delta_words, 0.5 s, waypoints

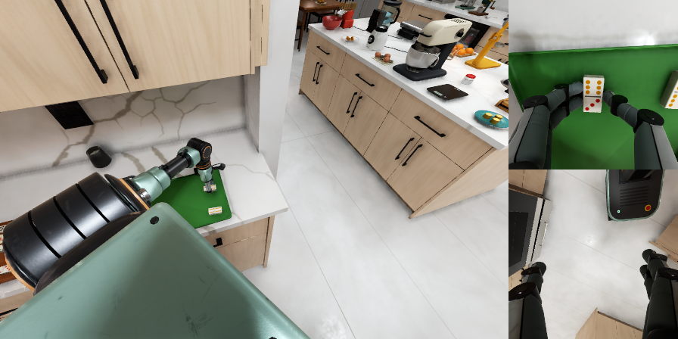R 322 664 -118, 8 100 -6, -73 10 68, 126, tips 0 -75 146, 12 74 147, -12 74 147. L -200 760 540, 0 100 0, 22 0 -98, 25, tips 0 21 146, 12 -21 147, -12 -22 147. Base. Head 40 50. Camera 783, 0 76 65, 100 0 0

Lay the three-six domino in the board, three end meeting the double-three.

R right 0i500500500m500500500 L left 2 up 24 cw 1 close 17t500490497i500507497m500506499 B500500500 E499500
